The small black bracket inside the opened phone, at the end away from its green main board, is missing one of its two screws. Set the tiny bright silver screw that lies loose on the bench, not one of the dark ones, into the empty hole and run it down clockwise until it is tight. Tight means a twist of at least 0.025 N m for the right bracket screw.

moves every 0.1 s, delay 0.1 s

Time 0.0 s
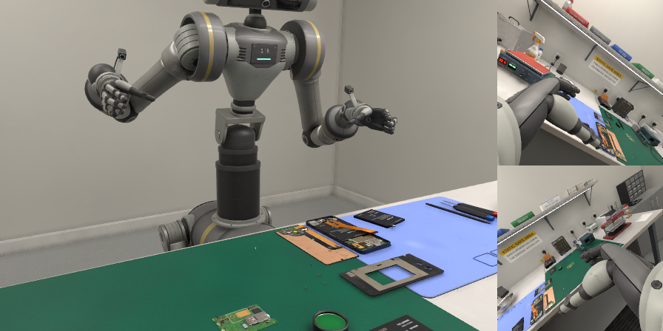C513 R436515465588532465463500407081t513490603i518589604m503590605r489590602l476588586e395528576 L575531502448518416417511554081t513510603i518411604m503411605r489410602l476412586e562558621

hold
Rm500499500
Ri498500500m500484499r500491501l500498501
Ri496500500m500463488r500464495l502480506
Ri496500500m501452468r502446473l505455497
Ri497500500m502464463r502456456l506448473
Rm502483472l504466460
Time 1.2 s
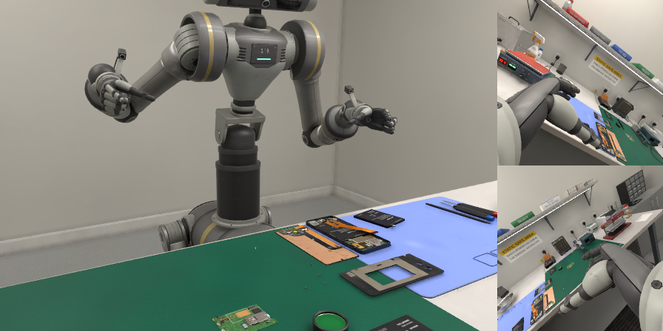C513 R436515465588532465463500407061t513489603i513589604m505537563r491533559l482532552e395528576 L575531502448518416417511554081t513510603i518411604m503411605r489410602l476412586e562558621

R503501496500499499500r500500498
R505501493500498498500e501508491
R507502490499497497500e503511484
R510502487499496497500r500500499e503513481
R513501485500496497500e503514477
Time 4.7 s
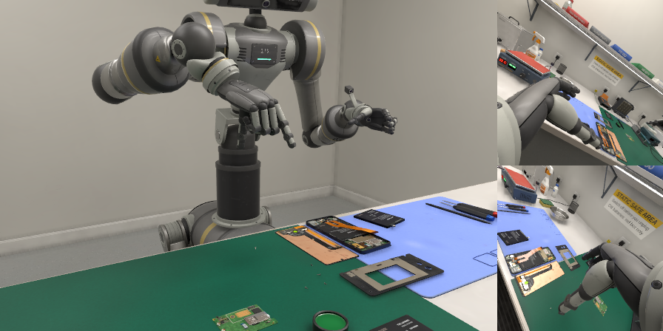C513 R502530411517598505583489445061t513489603i513589604m505537563r491533556l482532550e422505475 L575531502448518416417511554081t513510603i518411604m503411605r489410602l476412586e562558621

R495500495498499504500e500494498
R497500497
R499500499499500501500
hold
hold
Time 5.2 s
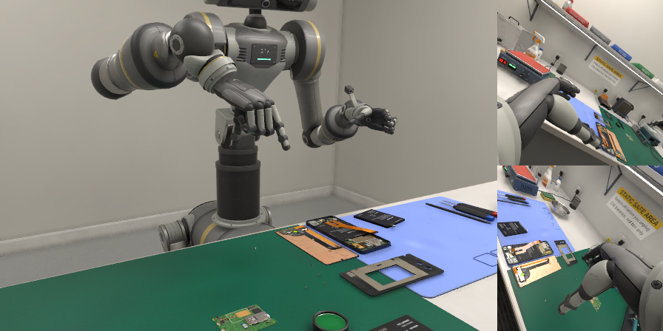C513 R500529409512599502584491446061t513489603i513589604m505537563r491533556l482532550e422503474 L575531502448518416417511554081t513510603i518411604m503411605r489410602l476412586e562558621

hold
Lm500501500
Li498500500m500516499r500509501l500502501
Li496500500m500537488r500536496l502520506
Li496500500m501547468r502554473l505545497
Li497500500m502536463r502545457l506552473
Lm502517472r502522461l504534460
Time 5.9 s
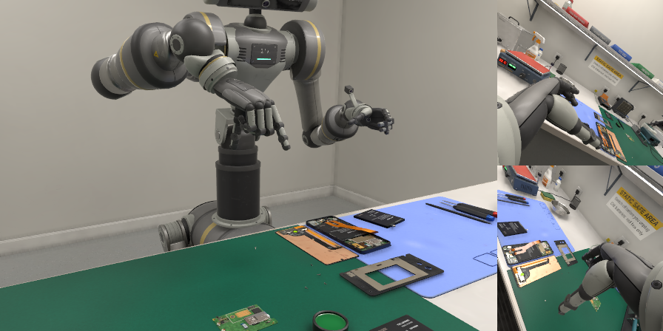C513 R500529409512599502584491446061t513489603i513589604m505537563r491533556l482532550e422503474 L575530502448518416417511554073t513510603i515411604m503437600r489433602l478424590e562558621

hold
Lm500502494l500500487
Lm500500496l500499496
Lr500500498l500500498
L499500497
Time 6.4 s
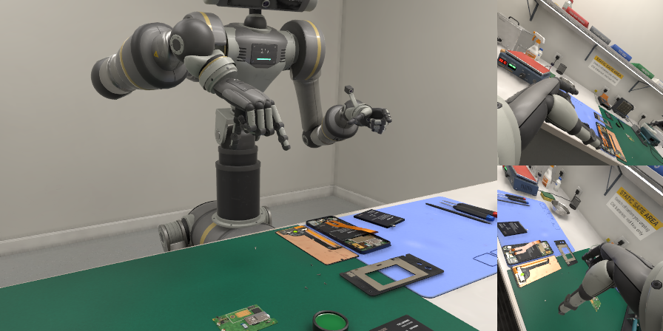C513 R500529409512599502584491446061t513489603i513589604m505537563r491533556l482532550e422503474 L575531502448518416417511554060t513511603i513411604m505464564r491467558l482468552e562558621

L497499493499501500500r500499498
L494498488499502500500e507502490
L492498484499503499500e511502486
L490498480499503499500e512503481
L487497476499504498500e512503477
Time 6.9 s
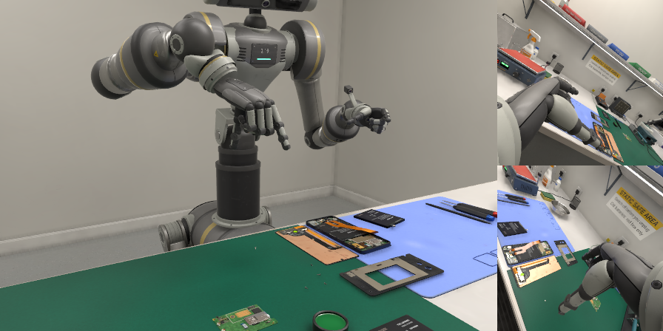C513 R500529409512599502584491446061t513489603i513589604m505537563r491533556l482532550e422503474 L573530497446517418418512556061t513511603i513411604m505463562r491467556l482467550e564559617

L484495472498504497500e514502473
L480493470498505496500e517501469
L477494467498506496500e519500466
L475493465498506494500e520497463
L473492465498506492500e522494461
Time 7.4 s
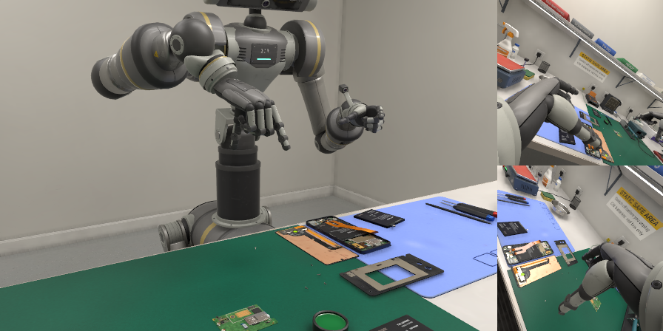C513 R500530409512599503584491446061t513489603i513589604m505537563r491533556l482532550e422503474 L563527482440517422424518562061t513511603i513411604m505463562r491467556l482467550e572560601

L470492466498506491500e523490460
L469493466498506489500e524487459
L470493467498506487500e524483458
L471495469497506485500e524479459
L472497471497506483500e525475460
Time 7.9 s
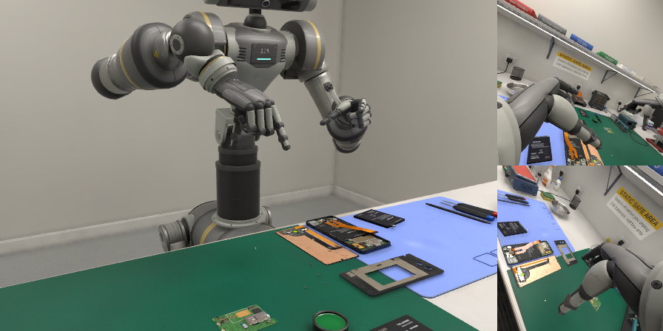C513 R500530409512599502584491446061t513489603i513589604m505537563r491533556l482532550e422503474 L546523464436526428436534569061t513511603i513411604m505463562r491467556l482467550e583554579

L475499473497505482500e524471461
L480500475496504481500e523468463
L486501476495503480500e522465466
L492503478495502479500e521463469
L498504479495502478500e519461472
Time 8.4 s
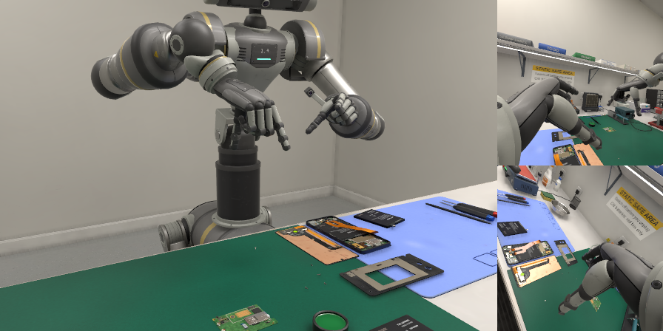C513 R500530409512599502584491446061t513489603i513589604m505537563r491533556l482532550e422503474 L534524449441542430458558570061t513511603i513411604m505463562r491467556l482467550e595539558

L504504480495501478500e517460475
L510502480495501478500e515459479
L516501482495500479500e514460482
L520499483495499480500e512461486
L523498485495499481500e510463489
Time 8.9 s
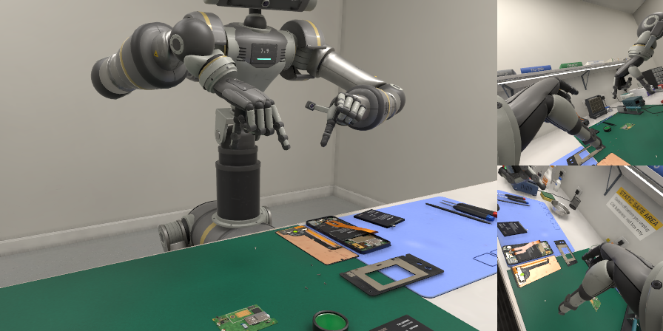C513 R500529409512599502584491446061t513489603i513589604m505537563r491533556l482532550e422503474 L537525439458554427485575564061t513511603i513411604m505463562r491467556l482467550e604518545

L524495486495499482500e509465491
L525495488496499484500e507469493
L524494489497499485500e506472495
L522493492497499487500e505475497
L520494494497499490500e503479498
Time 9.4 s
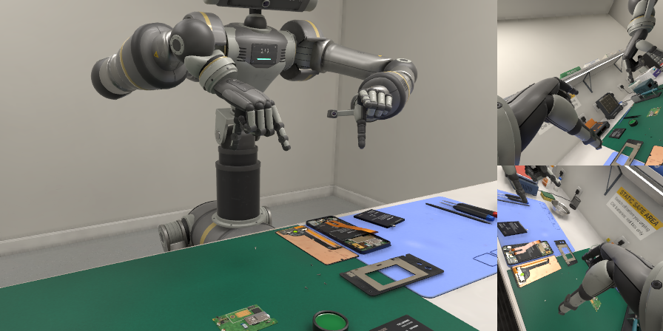C513 R500530409512599503584491446061t513489603i513589604m505537563r491533556l482532550e422503474 L551523430480557420512582556061t513511603i513411604m505463562r491467556l482467550e608500541

L517494495498499492500e502484499
L512495496499499494500e502488499
L507498498499500496500e501493499
L503499499
L501499500
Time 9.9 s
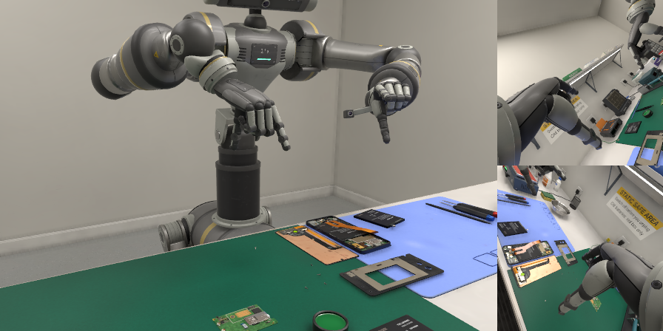C513 R500530409512599503584492446061t513489603i513589604m505537563r491533556l482532550e422503474 L560521428489556418523582553061t513511603i513411604m505463562r491467556l482467550e609492540

hold
hold
hold
R500505500501500500500e501506499 L500505499e501516502
R500513499e502518498 L500514499501500501500e504541505
R501523499501500501500e501529495 L501525498502499501500e507558505
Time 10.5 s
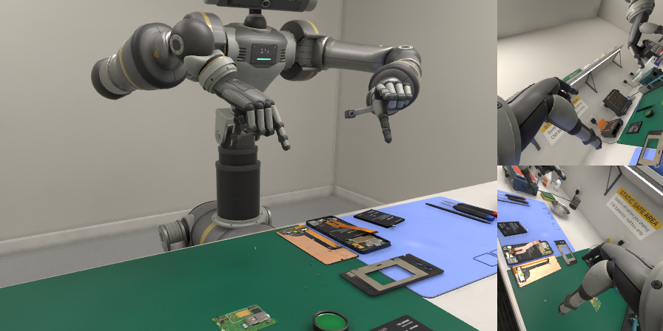C513 R500530409512599503584491446061t513489603i513589604m505537563r491533556l482532550e422503474 L560521428489556418523582552061t513511603i513411604m505463562r491467556l482467550e609494541

R502528498501500501500e500534493 L502529498e507562503
R500530499501500500500e499535494 L501530499500500500500e505562502
R499525500e497531494 L500524500e505552500
R499522500500500500500e496528494 L499521500500500500500e506544498
R500520500e496526493 L500520500e506540497
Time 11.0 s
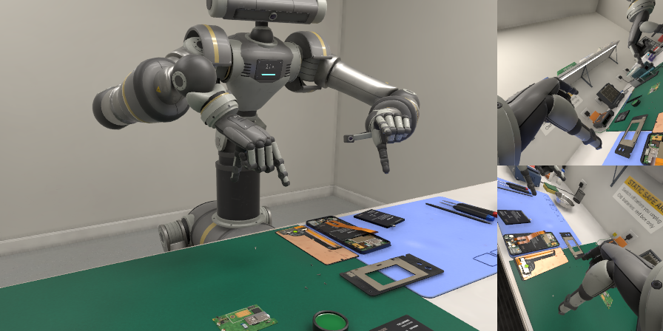C513 R500545409511599505584493446061t513489603i513589604m505537563r491533556l482532550e422521472 L560537427488558419522581555061t513511603i513411604m505463562r491467556l482467550e612526542

R500521501e496525493 L500521500e506539497
R500518500e496524494 L500518500e506537496
R500518500e497524494 L499517500e504539496
R500518500e496523494 L500517501e503540497
R499517500e496522495 L499517501499500500500e502540497
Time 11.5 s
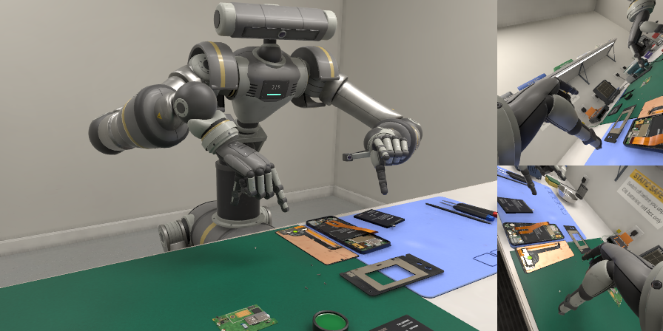C513 R500556409511599505584494446061t513489603i513589604m505537563r491533556l482532550e419535468 L560547427489558419522581555061t513511603i513411604m505463562r491467556l482467550e615547540

R500514501499500499500e496522495 L500514501e499540497
R500510501e496520495 L499510501498501499500e498540496
R500505501499500499500e497516495 Le497534495
R500498500e499508498 L500498500498500499500
R499496501499500500500e500501500 L499495501e495507500
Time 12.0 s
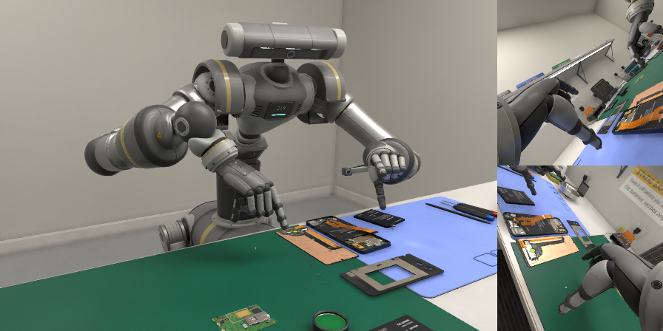C513 R500563409512599504584492446061t513489603i513589604m505537563r491533556l482532550e417546466 L560555428489557419523581554061t513511603i513411604m505463562r491467556l482467550e615568538

Le496503501
R500504500
hold
L500500500
Le509487497
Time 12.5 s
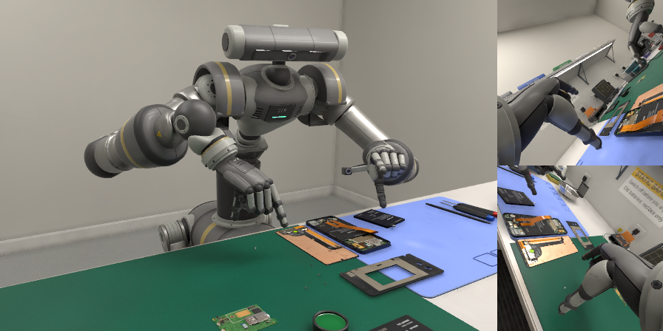C513 R500562409512599503584492446061t513489603i513589604m505537563r491533556l482532550e417546466 L560553428489556418523582552061t513511603i513411604m505463562r491467556l482467550e614569538

Le517476495
Le518472494
R500501500 Le517472494
Le515470493
L500501500e514469492
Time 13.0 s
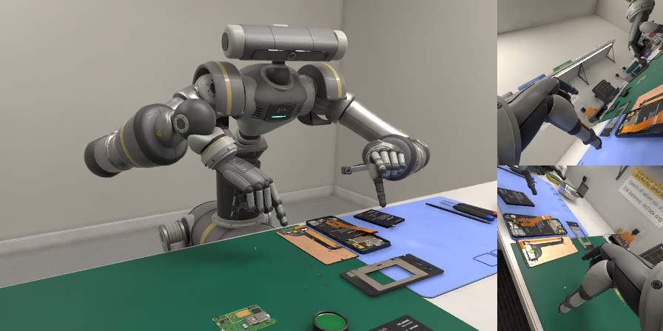C513 R500562409512599503584491446061t513489603i513589604m505537563r491533556l482532550e417546466 L560553428489556418523582552061t513511603i513411604m505463562r491467556l482467550e621558535

Le512467491
Le510466490
Le508465490
Le506465489
Le504463488
